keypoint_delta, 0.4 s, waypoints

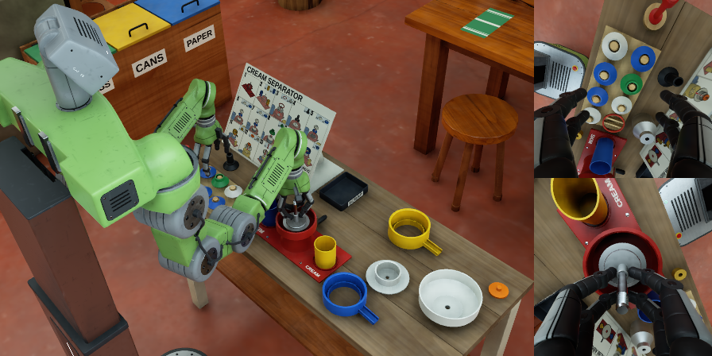R -15 1318 1288, 0 100 0, -98 0 -20, 14, tips 19 -15 146, 18 15 146, -18 7 144, -18 -7 144. L -267 1300 1514, 0 100 0, 46 1 89, 103, tips 18 60 147, 18 -59 147, -18 -59 147, -18 59 147. Base. Camera 2174, -5 68 74, 100 7 0

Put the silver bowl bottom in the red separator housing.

R501463497517499505484499498t500493501i500509500m500514503r500486503 L538518473408501484594501515t500489500i500511500m500511500r500489500 B500500500
